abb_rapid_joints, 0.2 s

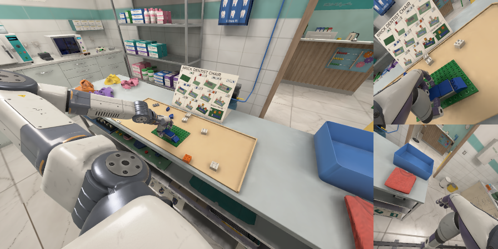R joints -50 79 98 115 94 -100 15, 351 -486 307, 0 0 -100, 100 0 0, 96, tips 15 -12 123, 21 106 124, 4 106 125, -13 107 122, -28 104 102. L joints 55 120 -83 124 61 -27 47, 336 543 38, 4 -1 -100, -95 -32 -3, 16, tips 16 -27 105, 18 -70 108, 6 -45 63, -10 -43 56, -22 -42 51. Torso joints 655. Base. Head 52 39. Camera 103 67 518, 48 61 -63, 78 -62 0
T_ROB_R: MoveAbsJ [-50.1,79.3,98.3,115.3,94.4,-100.2,14.9], vmax, fine, tool0;
T_ROB_R: g_MoveTo 96.0;
T_ROB_R: Set_thumb [14.9,-12.0,123.1];
T_ROB_R: Set_index [21.1,105.6,124.2];
T_ROB_R: Set_middle [3.9,106.3,125.3];
T_ROB_R: Set_ring [-12.6,106.7,121.6];
T_ROB_R: Set_little [-28.1,104.4,102.2];
T_ROB_L: MoveAbsJ [54.5,120.2,-83.0,124.0,61.0,-27.0,46.9], vmax, fine, tool0;
T_ROB_L: g_MoveTo 15.6;
T_ROB_L: Set_thumb [16.3,-26.9,105.3];
T_ROB_L: Set_index [18.2,-70.1,108.1];
T_ROB_L: Set_middle [6.1,-44.8,62.7];
T_ROB_L: Set_ring [-10.0,-42.6,56.2];
T_ROB_L: Set_little [-22.1,-41.9,51.1];
Set_torso [654.9];
Set_base [0.0,0.0,0.0];
Set_head [51.6,39.1];

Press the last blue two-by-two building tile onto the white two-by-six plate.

T_ROB_R: MoveAbsJ [-50.1,79.3,98.3,115.2,94.4,-100.2,14.8], vmax, fine, tool0;
T_ROB_L: MoveAbsJ [50.6,121.3,-78.2,123.6,68.8,-26.9,39.1], vmax, fine, tool0;
T_ROB_L: g_MoveTo 21.6;
T_ROB_L: Set_thumb [15.3,-22.3,105.2];
T_ROB_L: Set_index [18.1,-73.5,108.0];
T_ROB_L: Set_middle [6.2,-44.9,62.7];
T_ROB_L: Set_ring [-10.3,-41.9,56.3];
T_ROB_L: Set_little [-21.8,-42.0,51.1];
Set_base [0.0,-0.1,0.0];
